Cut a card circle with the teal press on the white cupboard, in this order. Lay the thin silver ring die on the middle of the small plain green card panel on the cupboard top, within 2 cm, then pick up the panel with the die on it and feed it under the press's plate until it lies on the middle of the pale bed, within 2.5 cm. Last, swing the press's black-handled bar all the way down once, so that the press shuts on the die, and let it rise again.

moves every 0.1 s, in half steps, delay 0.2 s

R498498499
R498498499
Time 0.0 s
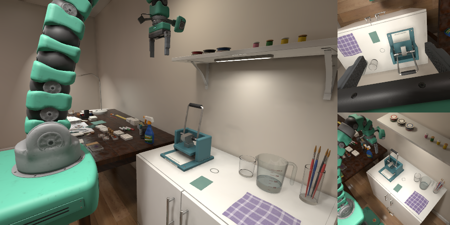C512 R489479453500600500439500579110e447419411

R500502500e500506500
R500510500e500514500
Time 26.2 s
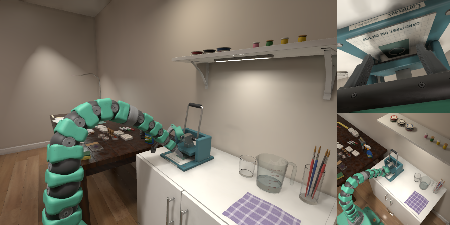C512 R515611480553574541444495583080e438535418

R510434510528526512500
R510436510526526511500
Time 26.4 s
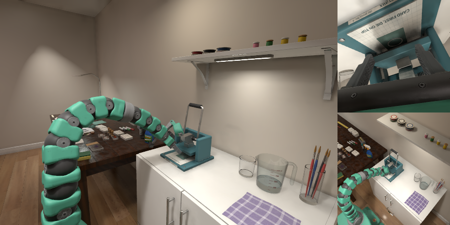C512 R514604480553573543452484586077e436532416

R512436508526526511496
R510436510528526512500
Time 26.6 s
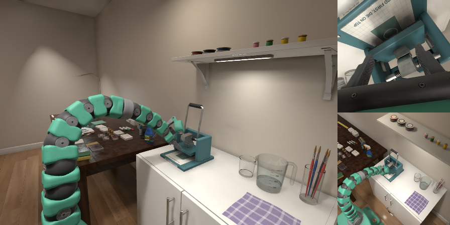C512 R515598481554571545461473588077e435531415

R510438507528526512500
R510436507528526512500
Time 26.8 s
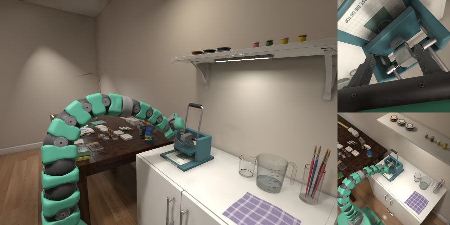C512 R517591482556569547471463588073e434529415

R512434508528526509496
R512436508528526509500
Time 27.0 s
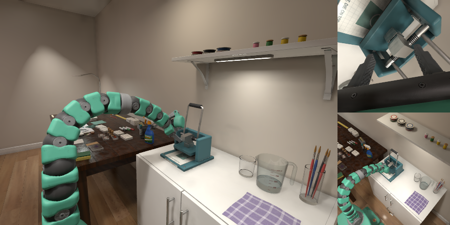C512 R518585482557566548482453586073e433528415

R512438508528526512500
R516434511528526512500
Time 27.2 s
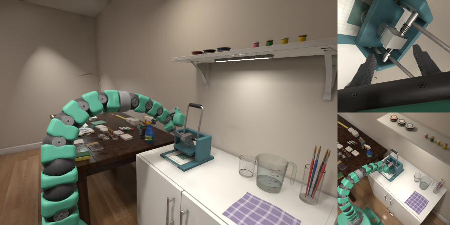C512 R519578483560564549493444582069e432527415

R521434515528526512496
R528436516527526514500
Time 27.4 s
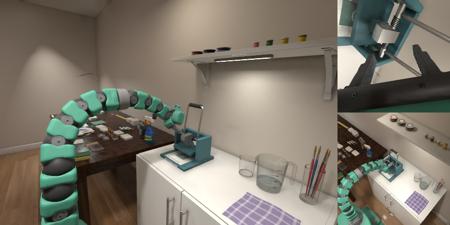C512 R520571484561561549503435576069e431527416

R532430524527524514500
R540434530526522515500
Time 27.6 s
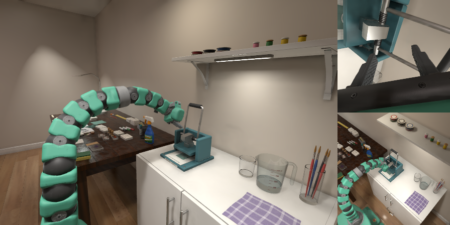C512 R522565486564559549514428568065e431526418

R547436534525520517495e579496508
R549446534523518516500e586498506
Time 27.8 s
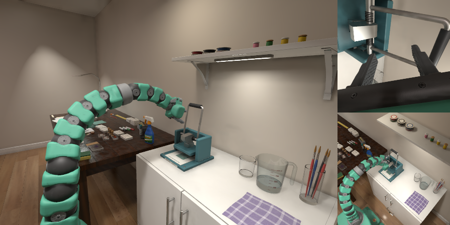C512 R526557488565558549524423559065e435526420

R548452533520516514500e587508511
R547460534518514510495e583520520
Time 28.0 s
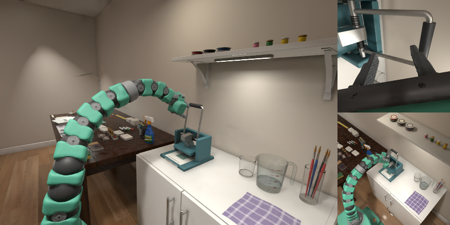C512 R530551492565558549533420550060e442526421

R553486536513510506500e580530528
R557518541507504505497
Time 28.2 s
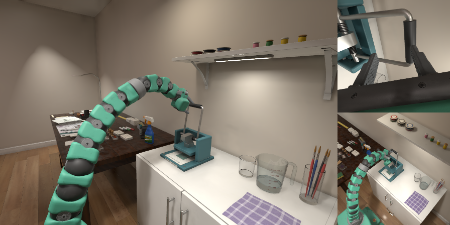C512 R535545496565558549541419542060e452527423

R551532539503500502500
R541530528503500499500
